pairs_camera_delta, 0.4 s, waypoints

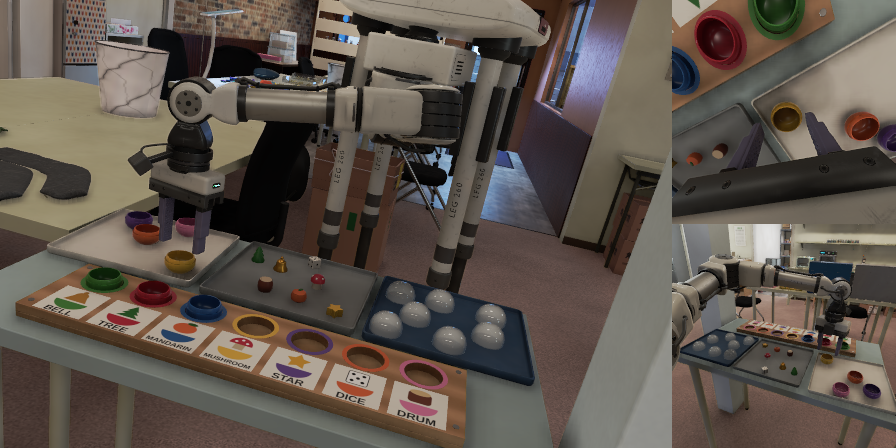R -249 25 890, -17 93 32, -88 -29 38, 59. Base. Camera 411, 17 -93 -32

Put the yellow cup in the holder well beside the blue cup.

position x=-3 y=+3 z=+6 rotation rx=+0.2 ry=+0.0 rz=+0.1 | base forward=+0 left=+0 turn_left=+0.0
